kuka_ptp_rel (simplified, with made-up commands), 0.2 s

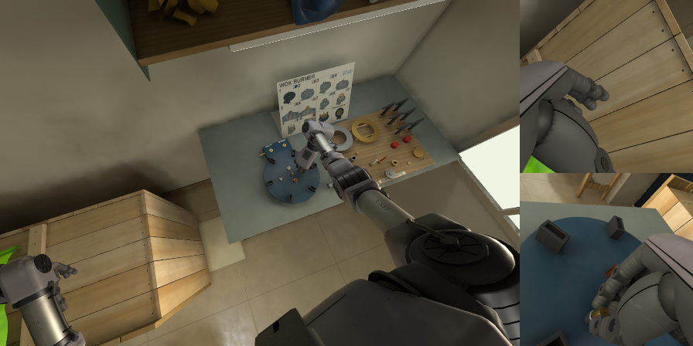R joints 26 22 43 49 -97 -132, 401 -407 63, 0 -1 -100, -38 93 0, 5, tips 15 34 125, 21 56 126, 5 54 125, -11 40 60, -27 37 55. L joints 12 37 99 23 -105 0, 411 524 293, -54 21 -82, -84 -13 52, 96, tips 15 12 123, 26 -105 124, 5 -106 125, -16 -106 122, -40 -102 103. Torso joints 786. Base. Camera 208 -29 943, 31 -19 -93, -53 -85 0

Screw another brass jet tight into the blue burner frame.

R: PTP_REL {A1 -9.96, A2 4.00, A3 13.66, A4 11.43, A5 10.06, A6 22.30}
R: GRIP(0.0)
R: SET_thumb({thumb_x 0.5, thumb_y 3.2, thumb_z -1.5})
R: SET_index({index_x -1.0, index_y -2.2, index_z -1.0})
R: SET_middle({middle_x 0.0, middle_y -1.2, middle_z -0.3})
R: SET_ring({ring_x 0.0, ring_y 0.0, ring_z -0.9})
R: SET_little({little_x 0.0, little_y 0.5, little_z -1.2})
L: PTP_REL {A1 0.12, A2 -0.04, A3 -0.09, A4 -0.05, A5 -0.01, A6 -0.07}
